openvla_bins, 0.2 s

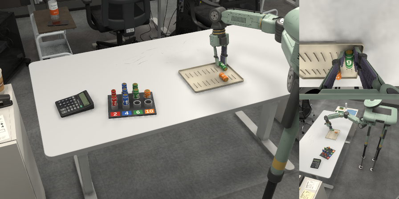R 371 -197 1785, 12 92 36, 94 -22 27, 24. Base. Camera 956, -1 -80 -61

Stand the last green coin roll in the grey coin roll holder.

128 127 128 128 128 128 31 128 128 128
